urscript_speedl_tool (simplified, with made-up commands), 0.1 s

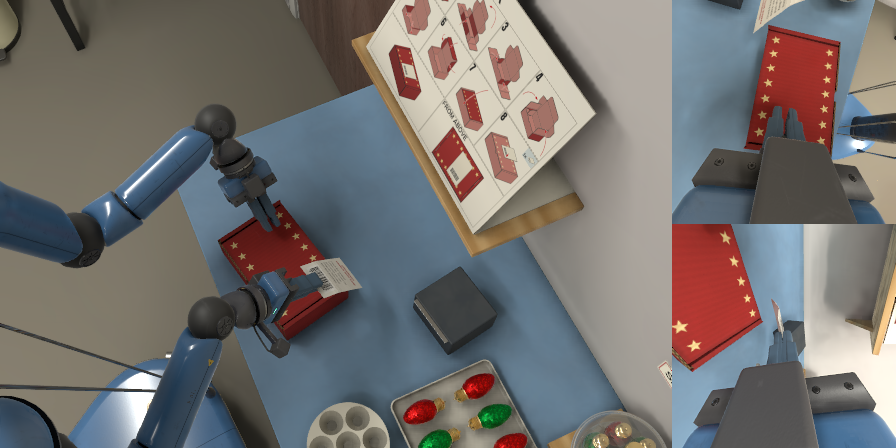R -87 1307 499, 69 54 48, 44 -84 32, 0. L -176 1362 647, 38 77 -52, -81 -1 -59, 8. Base. Camera 1479, -3 90 43, 100 3 0

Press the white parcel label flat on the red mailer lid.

right: speedl(in_tool([0.213, -0.063, -0.081, 0.07, 0.02, 0.02]), a=5)
right: rq_move(254)
left: speedl(in_tool([0.031, -0.055, 0.023, 0.00, 0.00, 0.00]), a=5)
left: rq_move(230)
set_base([0.000, 0.000, 0.00])
